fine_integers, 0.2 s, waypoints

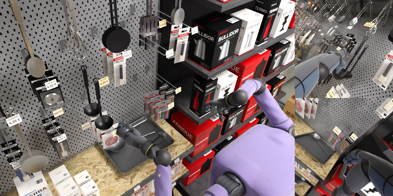R 347 49 1309, 0 0 -100, 100 0 0, 83, tips 17 -11 104, 26 92 107, 7 92 107. L 449 497 1439, 92 -39 -5, -39 -89 -24, 0, tips 59 -82 68, 26 -79 102, 7 -79 102. Camera -182 889 2250, 59 -46 -66, -61 -79 0
34713,4904,130900,-22219,-22208,32,8260,1667,-1083,10422,2632,9175,10657,718,9175,10657,44937,49695,143947,20937,-6903,20851,0,5859,-8152,6763,2632,-7852,10155,718,-7852,10155

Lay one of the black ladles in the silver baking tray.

34779,4900,130934,-22214,-22208,10,8260,1666,-1081,10422,2632,9174,10657,718,9174,10657,46222,53252,150267,22031,-2445,22002,0,5884,-8139,6765,2632,-7882,10139,718,-7882,10139
